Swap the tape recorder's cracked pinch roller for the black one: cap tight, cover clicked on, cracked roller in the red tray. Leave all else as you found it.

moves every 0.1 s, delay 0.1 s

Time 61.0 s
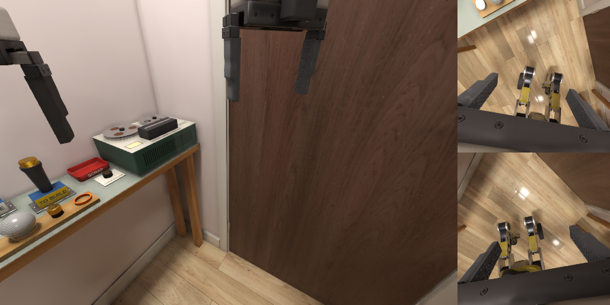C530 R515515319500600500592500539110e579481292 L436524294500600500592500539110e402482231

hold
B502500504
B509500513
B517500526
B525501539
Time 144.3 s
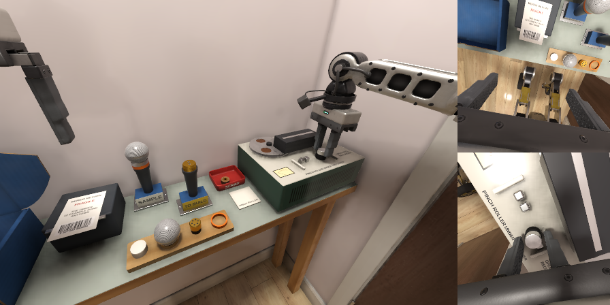C530 R567563360500600500467500594034e605521300 L436524294500600500592500539110e402483231

R500501500500442500500
R500500500500442500500e500499500
R500500500500441500500
R499499500500441500500
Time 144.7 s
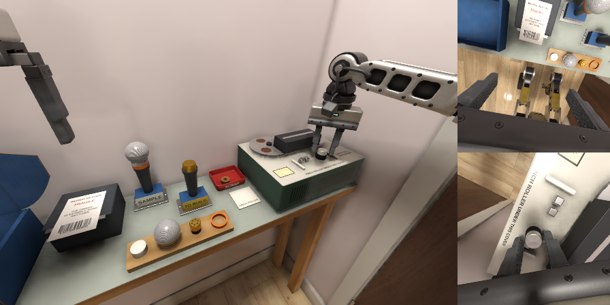C530 R567563360500600500406500533034e605521300 L436524294500600500592500539110e402483231

R500500500500441500500
R500500500500441500500
R500500500500442500500e500499499
R500500500500442500500
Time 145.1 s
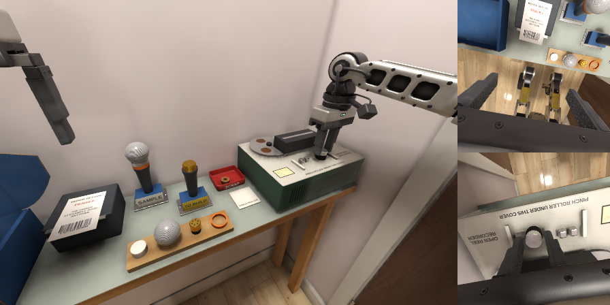C530 R567563360500600500422500438034e605522301 L436525294500600500592500539110e402483231

R500500500500441500500
R500500500500441500500
R500500500500441500500e500499500
R500500500500441500500
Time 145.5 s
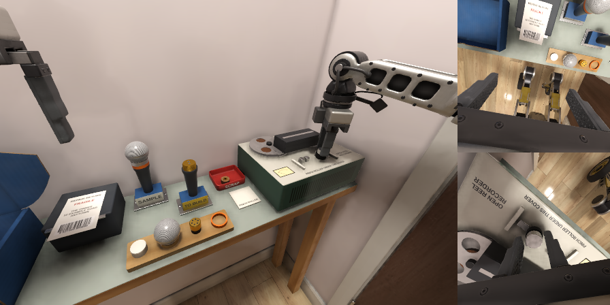C530 R567563360500600500500500400034e605522301 L436524294500600500592500539110e402482231

R500500500500442500500
R501501500500442499500
R500500500500441499500
R500500500499441500500e500498499
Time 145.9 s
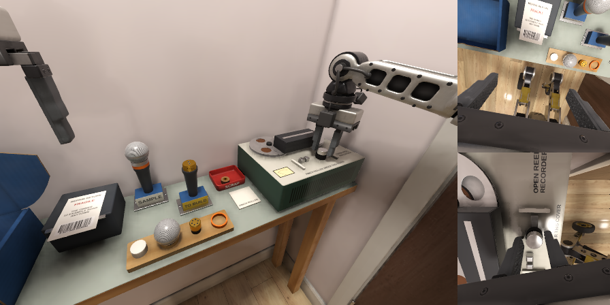C530 R567563360500600500578500437034e605523301 L436524294500600500592500539110e402482231

R500500500499441500500
R500499500500446500500
R500500500500466500500
R500500500500488500466
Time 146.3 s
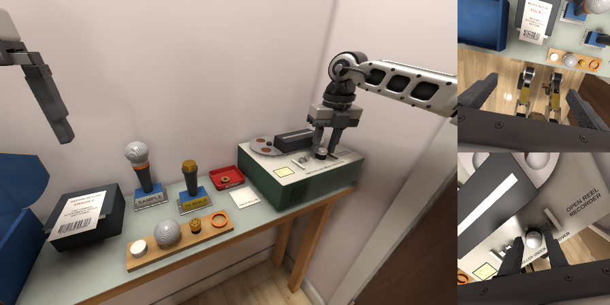C530 R567563360500600500599500514034e605523301 L436524294500600500592500539110e402482231

hold
hold
R500500500
R500500500500504500500
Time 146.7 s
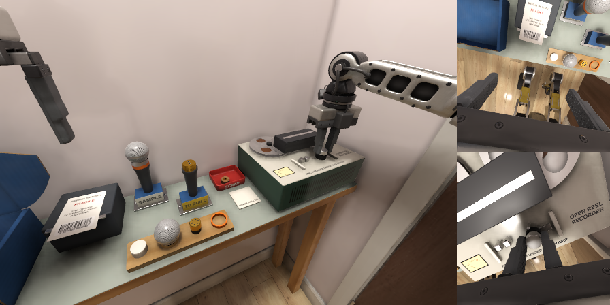C530 R567563360500600500598500518024e605523301 L436524294500600500592500539110e402482231

R500500500500525500500
R500500500500547500500
R500500500500557500500e500497499
R500500500500559500500
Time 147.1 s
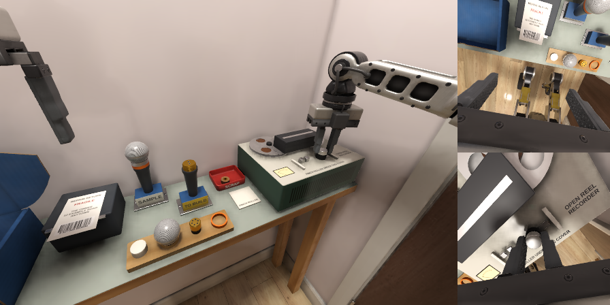C530 R567563360500600500596500471024e605523301 L436524294500600500592500539110e402482231

R500500500501559500500
R500500500501558500500
R499500500500558500500e500497499
R499500500500559500500
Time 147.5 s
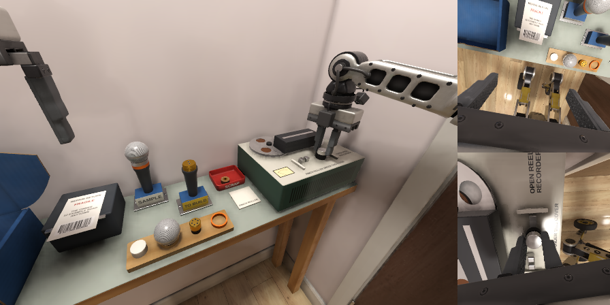C530 R567563360500600500547500412024e605523301 L436524294500600500592500539110e402482231

R499500500501559500500
R499500501501559500500
R499500501501559500500e500498499
R499500501501558500500
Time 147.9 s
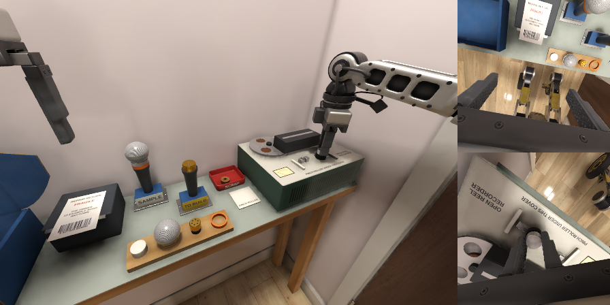C530 R567563360500600499450499413024e605522301 L436524294500600500592500539110e402483231

R499500501501558500500
R500500501501559500500
R500500501501559500500e500498500
R500500501501559499500
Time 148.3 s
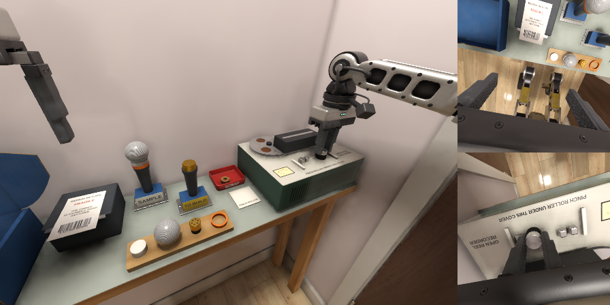C530 R567563360500600499401499484024e605521301 L436524294500600500592500539110e402482231

R500500501501559499500
R500500501501559500500e499498501
R500500501500559500500
R500500500500559500500
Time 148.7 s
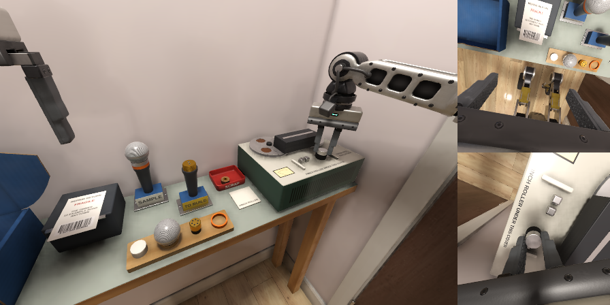C530 R567563360500600500425500567024e605521300 L436524294500600500592500539110e402483231

R499500500500560500500e500497499
R499500500500560500500
R500500501500560500500
R501500501500556500500
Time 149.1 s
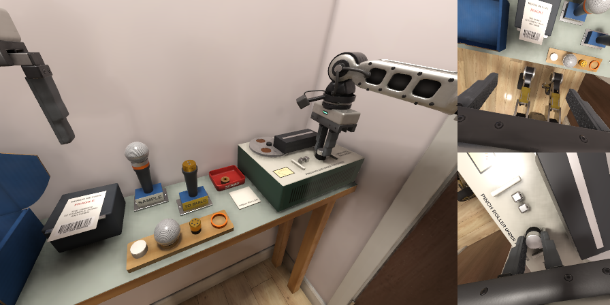C530 R567563360500600500505500600024e605520300 L436524294500600500592500539110e402483231

R500500501501535500500
R500500501501513500500
hold
hold
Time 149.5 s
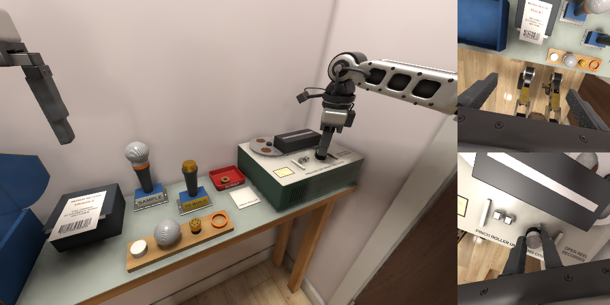C530 R567563360500600500546500589024e605521300 L436524294500600500592500539110e402483231

R501500500500500500516
hold
hold
hold
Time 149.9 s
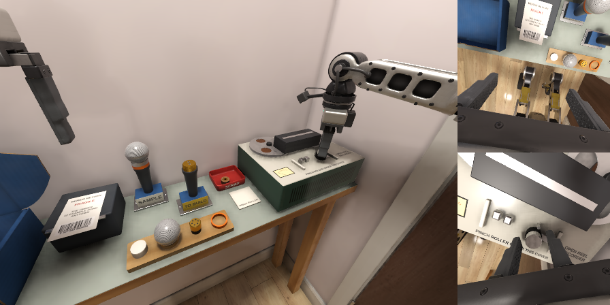C530 R567563360500600500546500589040e605521300 L436524294500600500592500539110e402483231

R500498500
R500486500
R499474501500498500507e494487502
R495473505500491500500
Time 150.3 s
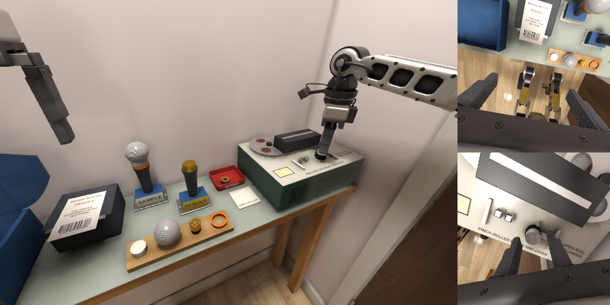C530 R567559360500600500545500589041e605520300 L436524294500600500592500539110e402483231

R490478511500482500517
R483485519500467500500
R477490526500455500514
R476492529500452500500
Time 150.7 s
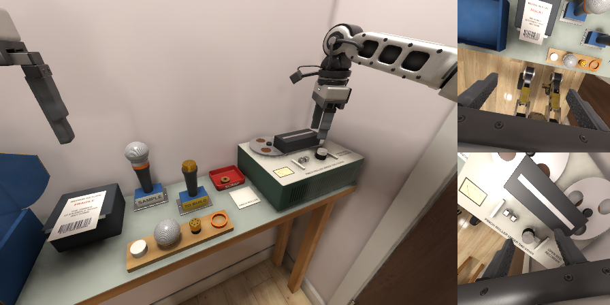C530 R561550367500600500509500600077e598513305 L436524294500600500592500539110e402482231

R478494526500456500500
R487497515500473500500
R496499505501491500500
hold
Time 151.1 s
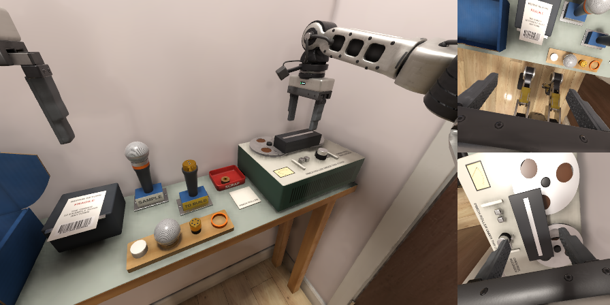C530 R554548376500600500458500591078e585510313 L436524294500600500592500539110e402482231

hold
R500510500
R500521500
R501526500e506506499
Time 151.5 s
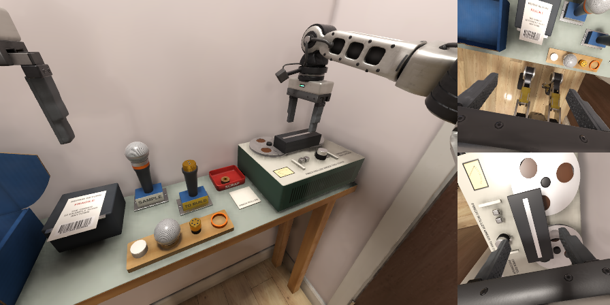C530 R554553376500600500459500591078e586512313 L436524294500600500592500539110e402482231

R501525500
R500522499
R500520500
R500512500
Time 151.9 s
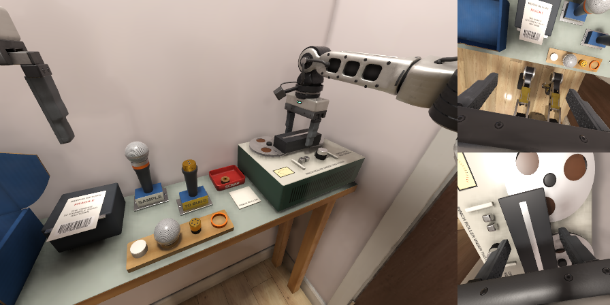C530 R554562375500600500459500591078e588514312 L436524294500600500592500539110e402482231

hold
hold
hold
R500500500500500500460
R500500500500500500460
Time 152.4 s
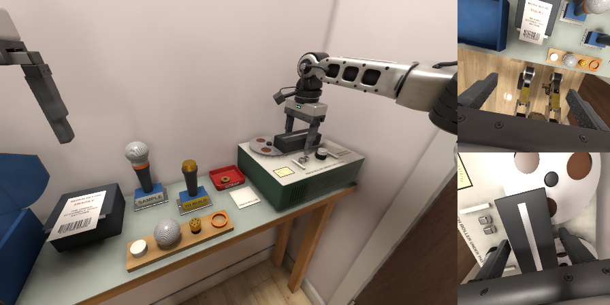C530 R554564375500600500459500591078e589515312 L436524294500600500592500539110e402482231

R500500500500500500460
R500500500500500500490
R500495500500500500490
R500486499500500500490
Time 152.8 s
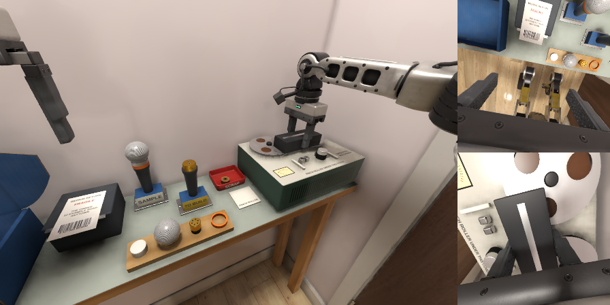C530 R554563375500600500459500591054e589515312 L436524294500600500592500539110e402482231

R502482495
R506485487
R510491479
R513496472
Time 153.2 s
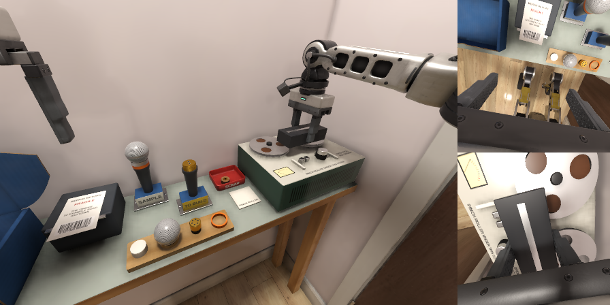C530 R556557370500600500459499591054e593514309 L436524294500600500592500539110e402482231

R514499470
R512500472
R509500479
R504500491
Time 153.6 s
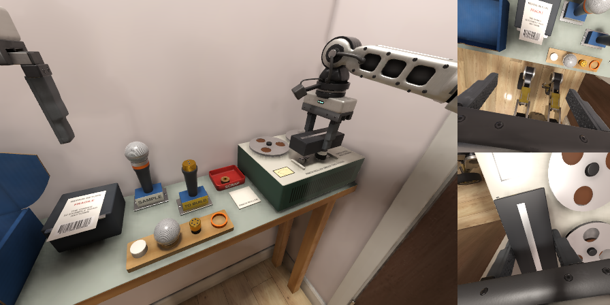C530 R561556359500600501459499591054e602517303 L436524294500600500592500539110e402482231

hold
hold
hold
R500511499
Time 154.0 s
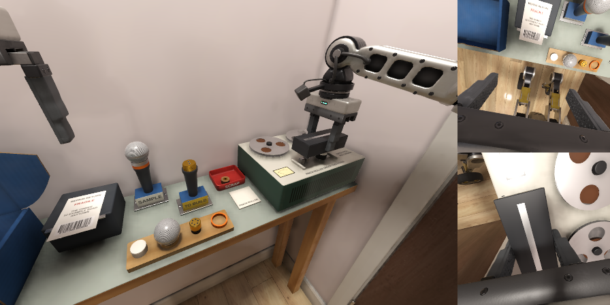C530 R562556358500600500459500591054e603518301 L436524294500600500592500539110e402482231

R501521499
R501521500
R500516500
R500513500
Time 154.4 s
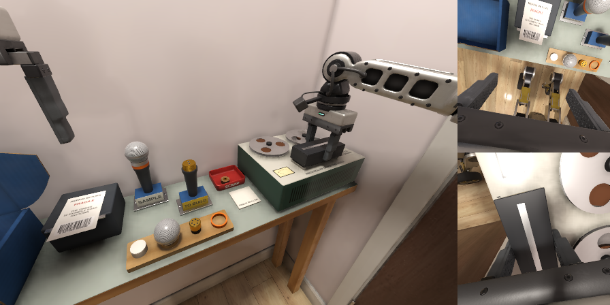C530 R562564358500600500459500591054e605521301 L436524294500600500592500539110e402482231

R500510500
R500510500
R500513500
R500511500
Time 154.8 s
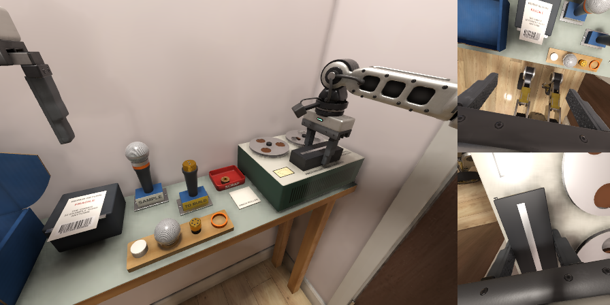C530 R562567358500600501459499591054e605522301 L436524294500600500592500539110e402483232

R500507499e500499500
R500503499e500497499
R500500499
hold
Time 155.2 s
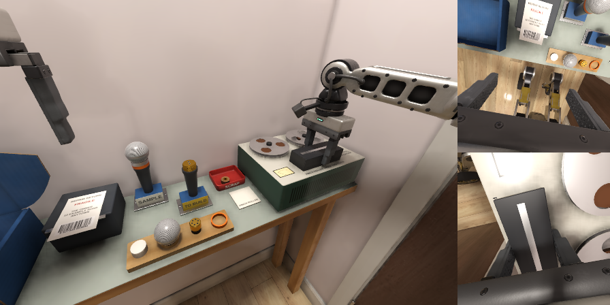C530 R562566358500600501459499591054e605521300 L436524294500600500592500539110e402482231

R500499499
hold
hold
R500499499499500500524
hold
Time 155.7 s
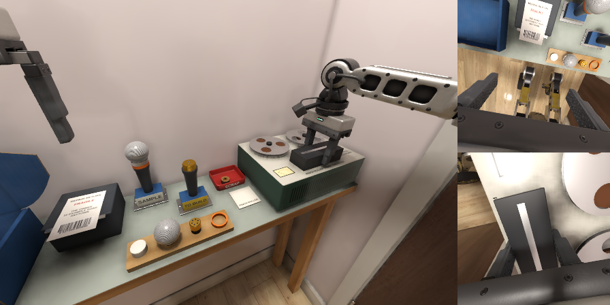C530 R562566358500600500459500591069e605521300 L436524294500600500592500539110e402482231

R500500500
hold
R500493500
R500480500
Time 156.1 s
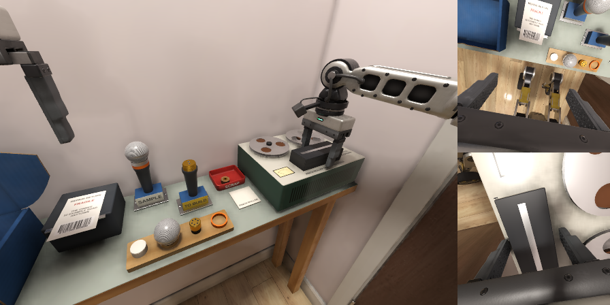C530 R562565358500600500459500591078e605521301 L436524294500600500592500539110e402482231

R500469501
R500464500
R499463500
R500466500
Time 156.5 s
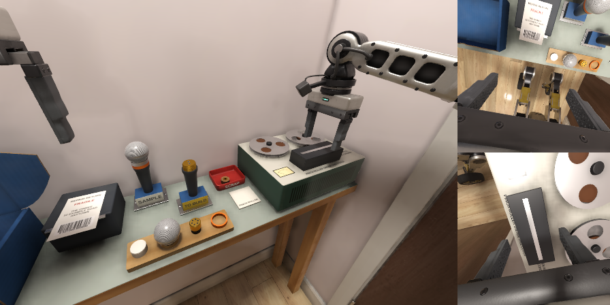C530 R562550358500600500459500591078e602516302 L436524294500600500592500539110e402482231

R500477500
R500490500
hold
hold
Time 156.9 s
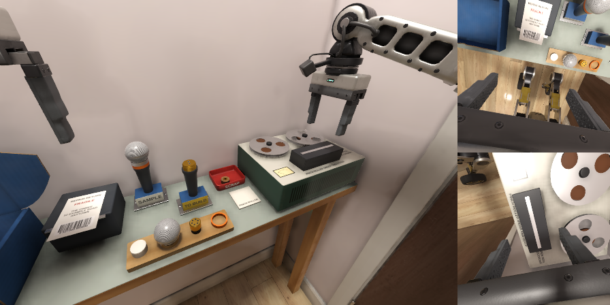C530 R562544358500600500459500591078e601514302 L436524294500600500592500539110e402482231

hold
hold
hold
hold
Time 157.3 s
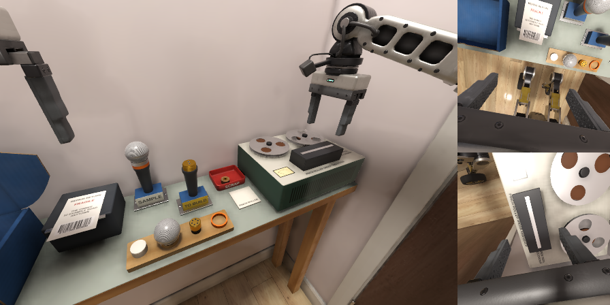C530 R562544358500600500459500591078e601514302 L436524294500600500592500539110e402482231

hold
hold
hold
hold
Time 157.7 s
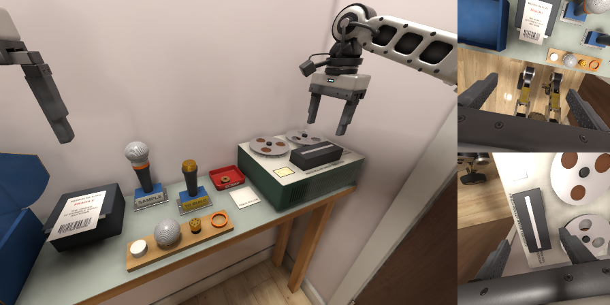C530 R562544358500600500459500591078e601514302 L436524294500600500592500539110e402482231

done
